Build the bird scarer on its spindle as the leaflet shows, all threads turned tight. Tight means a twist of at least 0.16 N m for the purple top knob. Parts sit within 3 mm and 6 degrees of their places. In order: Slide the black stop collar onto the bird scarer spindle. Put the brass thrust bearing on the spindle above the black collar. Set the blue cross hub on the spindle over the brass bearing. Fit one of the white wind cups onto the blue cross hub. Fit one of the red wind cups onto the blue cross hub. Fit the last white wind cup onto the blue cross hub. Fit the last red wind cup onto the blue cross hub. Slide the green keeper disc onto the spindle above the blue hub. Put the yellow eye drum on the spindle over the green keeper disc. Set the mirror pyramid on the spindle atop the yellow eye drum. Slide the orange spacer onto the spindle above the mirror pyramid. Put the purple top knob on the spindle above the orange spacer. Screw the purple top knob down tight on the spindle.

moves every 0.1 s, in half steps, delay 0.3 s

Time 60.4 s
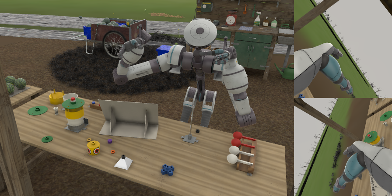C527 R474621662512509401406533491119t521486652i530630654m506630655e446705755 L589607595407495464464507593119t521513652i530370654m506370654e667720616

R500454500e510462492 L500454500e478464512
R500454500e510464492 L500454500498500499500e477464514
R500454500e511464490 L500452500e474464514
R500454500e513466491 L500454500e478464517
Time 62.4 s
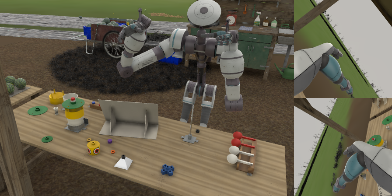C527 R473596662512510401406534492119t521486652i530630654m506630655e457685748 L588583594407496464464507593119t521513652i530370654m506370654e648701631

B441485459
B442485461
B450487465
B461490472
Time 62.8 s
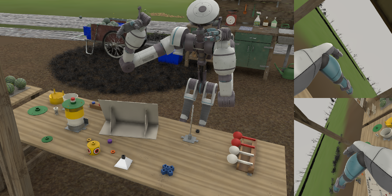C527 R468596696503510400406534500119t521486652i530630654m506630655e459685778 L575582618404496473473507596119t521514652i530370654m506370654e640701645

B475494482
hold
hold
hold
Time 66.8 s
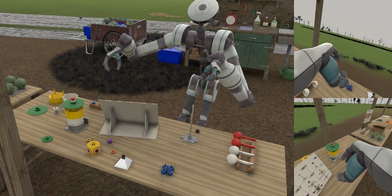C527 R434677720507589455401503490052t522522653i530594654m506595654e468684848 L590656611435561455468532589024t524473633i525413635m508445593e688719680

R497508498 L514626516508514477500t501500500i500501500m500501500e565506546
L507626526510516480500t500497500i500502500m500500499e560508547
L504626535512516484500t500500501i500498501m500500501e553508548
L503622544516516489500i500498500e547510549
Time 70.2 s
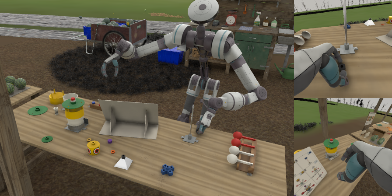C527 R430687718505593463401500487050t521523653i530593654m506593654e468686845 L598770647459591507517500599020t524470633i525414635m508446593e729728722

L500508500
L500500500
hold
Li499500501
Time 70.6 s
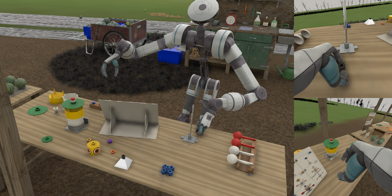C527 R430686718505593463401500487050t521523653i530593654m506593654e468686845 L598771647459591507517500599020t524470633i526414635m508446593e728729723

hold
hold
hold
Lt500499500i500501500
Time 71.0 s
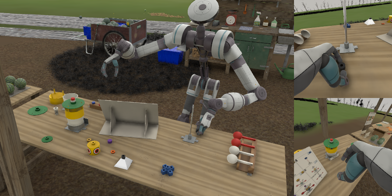C527 R430687718505593463401500487050t521523653i530593654m506593654e468686845 L598771647459591507517500599020t524470633i525414635m508446593e728729723

Lt500495500i501505500
L500502500
Li501505500
Li500505500
Lt499498500i500505500
Lt499498500i500505500
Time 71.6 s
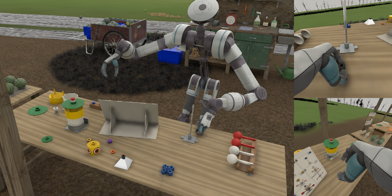C527 R430687718505593463401500487050t521523653i530593654m506593654e468686845 L598771647459591507517500599014t525466633i526418635m508446593e728729723

Lt500500499i500501499
Lt500498499i500503498m500500497
Lt501496498i501504497m500501496
Lt500498500i500502499
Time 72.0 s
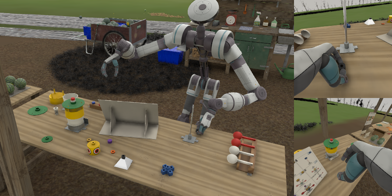C527 R430687718505593463401500487050t521523653i530593654m506593654e468686845 L598771647459591507517500599011t524465633i526422636m508446593e728729723

Lt500498500i500503500m501500496
Lm501500496
Lm500500496
Lm500500496
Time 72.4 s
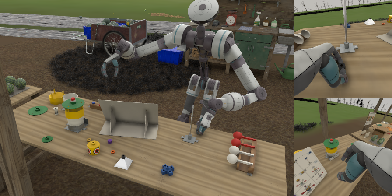C527 R430687718505593463401500487050t521523653i530593654m506593654e468686845 L598772647459591507517500599010t525464633i526422635m508447589e728729723

hold
hold
L500492500i501503498m500499498
L500482500
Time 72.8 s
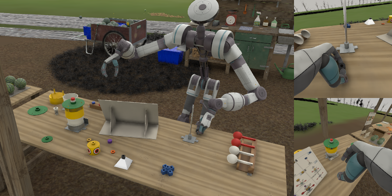C527 R430687718505593463401500487050t521523653i530593654m506593654e468686845 L598771647459591507517500599010t525465633i526422636m509446584e728729723

L500466500500502500500
L500454500
L499436494500504500500
L498420492502506501500
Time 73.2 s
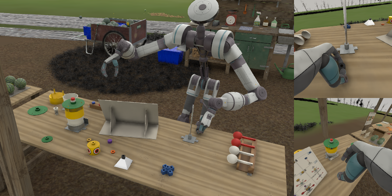C527 R430687718505593463401500487050t521523653i530593654m506593654e468686845 L598769647459591507517500599010t524465633i527422635m509445582e729728722

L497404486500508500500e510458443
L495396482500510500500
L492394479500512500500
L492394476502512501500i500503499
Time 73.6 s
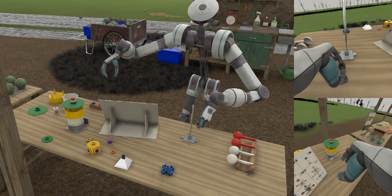C527 R430686718505593463401500487050t521523653i530593654m506593654e468686845 L598755646458591508520500598010t524465633i527422635m509445581e730725717

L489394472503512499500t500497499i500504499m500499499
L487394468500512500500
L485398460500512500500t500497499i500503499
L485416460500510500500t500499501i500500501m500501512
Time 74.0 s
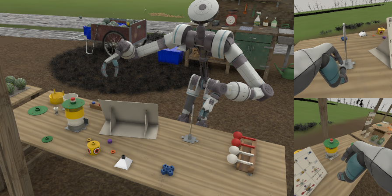C527 R430687718505593463401500487050t521523653i530593654m506593654e468686845 L596733642459591511527500596008t525463633i527424634m509445581e731715704

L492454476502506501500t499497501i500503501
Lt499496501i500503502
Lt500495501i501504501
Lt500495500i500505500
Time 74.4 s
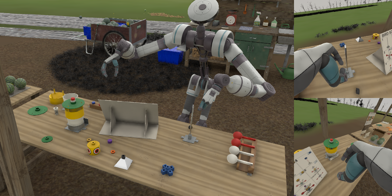C527 R430687718505593463401500487050t521523653i530593654m506593654e468686845 L593714635461591514534500594004t525461633i527427634m509446587e727707691

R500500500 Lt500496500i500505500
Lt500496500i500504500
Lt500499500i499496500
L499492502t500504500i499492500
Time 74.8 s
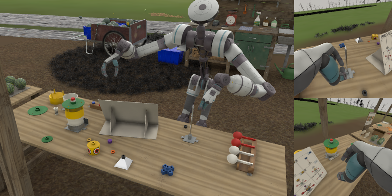C527 R430686718505593463401500487050t521523653i530593654m506593654e468686845 L593714635460591515535500594000t524455633i527432636m509446593e726706690

L496482507500502500500t500508500i499489500
L488466519500504500500t500511500i499489499
L479456534500508500500t500511500i499489499
L467480552500512500500t500510502i499491500
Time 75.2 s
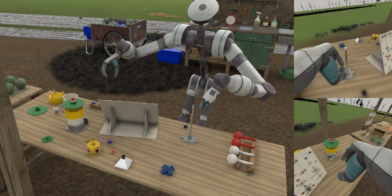C527 R430687718505593463401500487050t521523653i530593654m506593654e468686845 L593713635460591515535500594000t524456633i527428636m509446593e726706690

L461524565500514500500t500506500
L461566565500514500500
L466586557500516500500
L473598547500516500500
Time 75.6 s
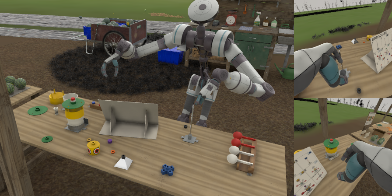C527 R430687718505593463401500487050t521523653i530593654m506593654e468686845 L588708643461591517541500591018t524468634i526415635m509446593e723706687

L477602540502516501500
L480604535502516501500
L483608530500516500500
L484608525499516502500
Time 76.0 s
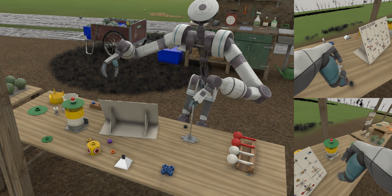C527 R430687718505593463401500487050t521523653i530593654m506593654e468686845 L582726655464591521551500586020t524470633i525414635m509446593e721713693

L486608522499514502500
L491598514500510500500
L495584508500508500500
L498562503
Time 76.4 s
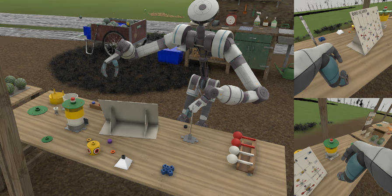C527 R430687718505593463401500487050t521523653i530593654m506593654e468686845 L578748661466591526560500580020t524470633i525414635m509446593e722720700

L501542503
L501518498
hold
L500500500
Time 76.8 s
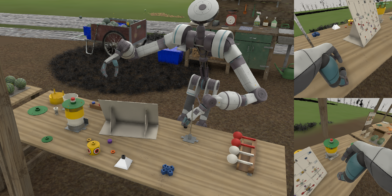C527 R430687718505593463401500487050t521523653i530593654m506593654e468686845 L577764662468591527564500577020t524470633i525414635m509446593e721723705

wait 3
L500504500
L500506500
L500510500
L499510497
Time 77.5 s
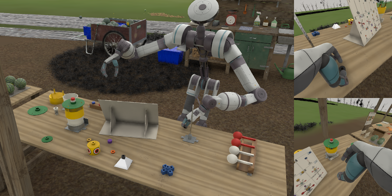C527 R430687718505593463401500487050t521523653i530593654m506593654e468686845 L577765662468591527564500577020t524470633i525414635m509446593e721724705

L498512499
L500510500
L500510500
L501510498
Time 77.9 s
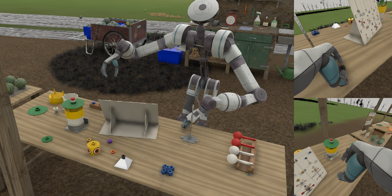C527 R430687718505593463401500487050t521523653i530593654m506593654e468686845 L577767662468591527564500577020t524470633i525414635m509446593e721725706

L500512500
L500512500
L500510500
L500510500
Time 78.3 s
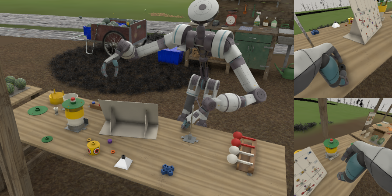C527 R430687718505593463401500487050t521523653i530593654m506593654e468686845 L577769662468591527564500577020t524470633i525414635m509446593e720725706

L500510500
L500510500
L500500500
Li499499500
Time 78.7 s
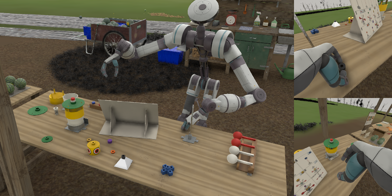C527 R430687718505593463401500487050t521523653i530593654m506593654e468686845 L577772662468591527564500577020t524470633i526414635m509446593e720726707

hold
L500500500
hold
hold
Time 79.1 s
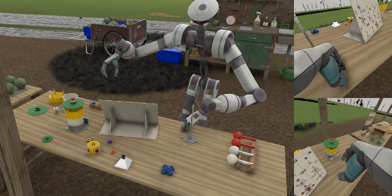C527 R430687718505593463401500487050t521523653i530593654m506593654e468686846 L577772662468591527564500577020t524470633i525414635m509446593e720726707

Lt500497500i500503500
Lt500495500i501505500
hold
Li501505500
Li500505500
Lt500501500i500501500
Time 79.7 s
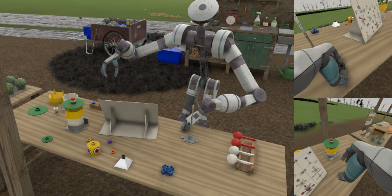C527 R430687718505593463401500487050t521523653i530593654m506593654e468686845 L577772662468591527564500577015t524467633i526417635m509446593e720726707

Lt500501499i500501499
Lt501497498i501503498m500500496
Lt501495498i501505498
Lm500500496
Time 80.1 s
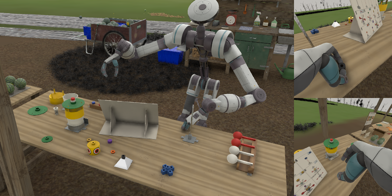C527 R430687718505593463401500487050t521523653i530593654m506593654e468686845 L577771662468591527564500577013t524466633i526420635m509446593e720726707

Lt500494499i501506499m500500496
Li501506498m500500496
Lt500494498m500500496
Lt501493498i501507498m500500496
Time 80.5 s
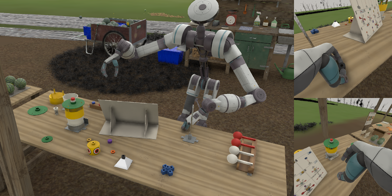C527 R430687718505593463401500487050t521523653i530593654m506593654e468686845 L577772662468591527564500577011t525465632i526421634m509445588e720726707

Lm500500496
hold
L500496500m500499497
L500488500
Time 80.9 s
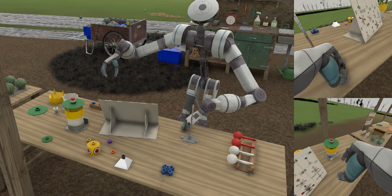C527 R430687718505593463401500487050t521523653i530593654m506593654e468686845 L577772662468591527564500577011t524464633i527421635m509445583e720726707

L500474500t501494498i501506497m500499498
L500458500t500497499i500504498
L501442498500498500500i500503498
L502420494500496500500t501497499i500503499m500500501
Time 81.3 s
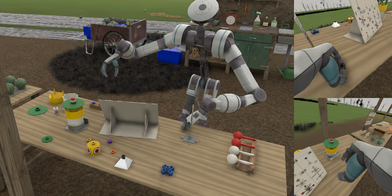C527 R430687718505593463401500487050t521523653i530593654m506593654e468686845 L577770662468591527564500577011t524464633i526422635m509444580e720726707

L503404492500494500500m500501502
L503392488500492500500
L502388485500492500500i501505498
L503386481501492498500t500496499
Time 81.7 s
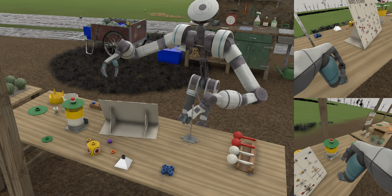C527 R430687718505593463401500487050t521523653i530593654m506593654e468686845 L577756661467591526562500578012t524465633i526421635m509444579e721723704

L504386479501490498500t500495499i501506498m500499499
L506388475502490501500t501494498i501506497m500499498
L508390469502490501500i501507497
L510392461500490500500i501506497
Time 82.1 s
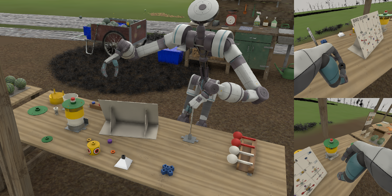C527 R430687718505593463401500487050t521523653i530593654m506593654e468686845 L578733658466591524557500582011t524465633i526421635m509445581e720718697

L512398451500490500500t501496499i501504499
L516410437501490498500t500497499i500503499m500500501
L519426422501490498500
L522450405500492500500m500501502
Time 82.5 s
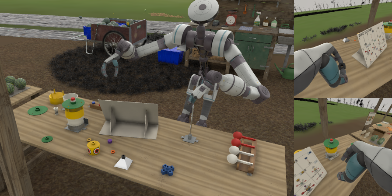C527 R430687718505593463401500487050t521523653i530593654m506593654e468686845 L580711651463591521551500586011t524465633i526422635m509444579e716712688

L525474400500492500500
L524494406500492500500
L519502425
L513506449497496501500i501504498
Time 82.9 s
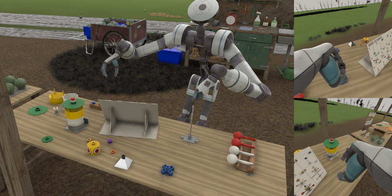C527 R430687718505593463401500487050t521523653i530593654m506593654e468686845 L584697634462591520545499589011t524465633i526421635m509445580e713705679

L508504469t501496499i501505498m500499499
L503502488
Lt501497499i501503498
Lm500500501
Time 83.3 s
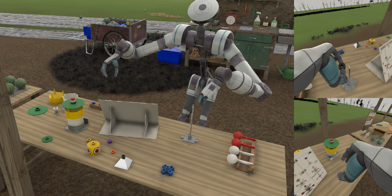C527 R430687718505593463401500487050t521523653i530593654m506593654e468686845 L588698620462591518542499591011t524465633i526421635m509445581e713702677

Lt500497499
Li500504499m500501501
hold
L496502502
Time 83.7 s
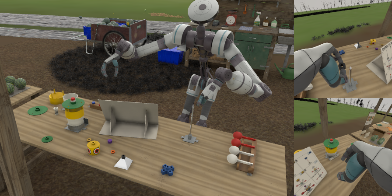C527 R430687718505593463401500487050t521523653i530593654m506593654e468686845 L588698620462591518542500591012t525465633i527421635m509444580e713702677

L489502507
L478504512
L466506516
L462510519
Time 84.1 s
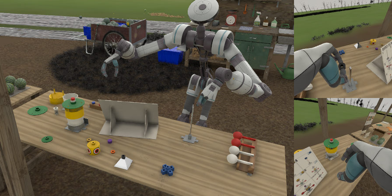C527 R430687718505593463401500487050t521523653i530593654m506593654e468686845 L587698620462591517542500591011t524465633i526421635m509445581e713702677

L471514515
L486518508
L496524502
L502524501
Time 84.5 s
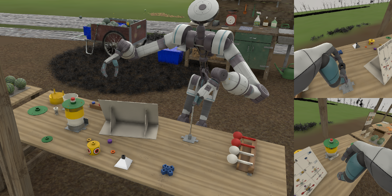C527 R430687718505593463401500487050t521523653i530593654m506593654e468686845 L581699623461591518542500591011t524465633i526421635m509445581e708705676

L502522501
L500516500
hold
L500502500
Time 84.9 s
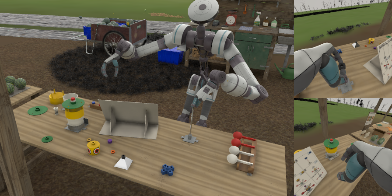C527 R430687718505593463401500487050t521523653i530593654m506593654e468686845 L580704624462591518542500591011t524465633i526421635m509445581e708707678

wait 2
L500510500
L500524500
L500548500
L500568500
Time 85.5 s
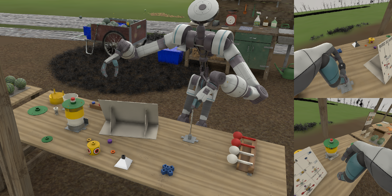C527 R430687718505593463401500487050t521523653i530593654m506593654e468686845 L580705624461591517542500591011t524465633i526421635m509445581e708708678

L500588500
L502596501e515526533
L502600501e513526532
L502600501e507528533
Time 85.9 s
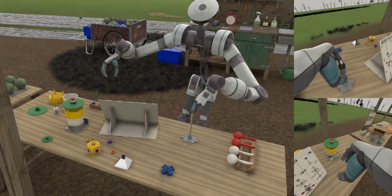C527 R430687718505593463401500487050t521523653i530593654m506593654e468686845 L580714624462591518542500591011t524465633i526421635m509445581e709711682

L501602503e504530535
L502600501500498500500t501496499i501505498m500499499
L502596501t501495499i501506498m500499498
L501588503i501507497
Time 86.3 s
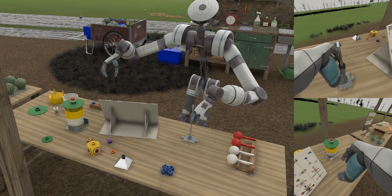C527 R430687718505593463401500487050t521523653i530593654m506593654e468686845 L580734624462591518542500591011t524465633i526421635m509445581e712716688

L501568503t500494498
L502546501i501508497m500500499
L501530503
L501520503t501494498
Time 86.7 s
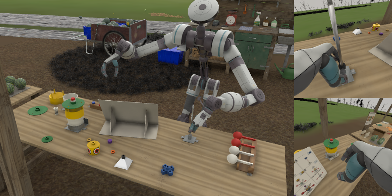C527 R430687718505593463401500487050t521523653i530593654m506593654e468686846 L580754624462591518542499591011t525464633i526421635m509444580e711722695

L499512502
hold
hold
Lt501496499i501506498
